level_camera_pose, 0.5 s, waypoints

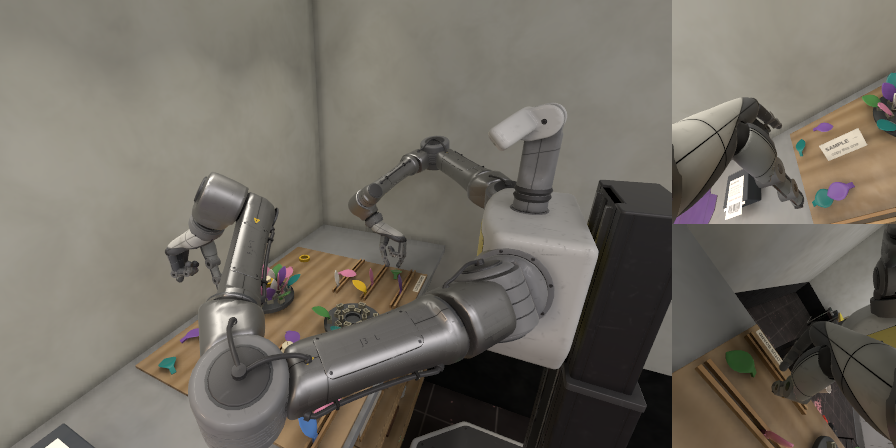R 178 561 995, -3 96 -27, 97 -4 -26, 10, tips 15 32 135, 16 68 136, 7 47 80, -11 44 71. L -308 381 619, 0 100 0, 94 0 -35, 73, tips 9 10 133, 17 -111 135, 7 -47 80, -11 -43 71. Base. Camera 641, -1 38 92, 100 3 0
R544640499497596473597496474010t500500500i500500500m500500500r500500500 L423595405500600500594500465073t500500500i500500500m500500500r500500500 B500500500

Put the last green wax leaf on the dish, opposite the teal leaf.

R548643504498597474597495475010i500501500m500499499 Li500498500r500500501 B501500500
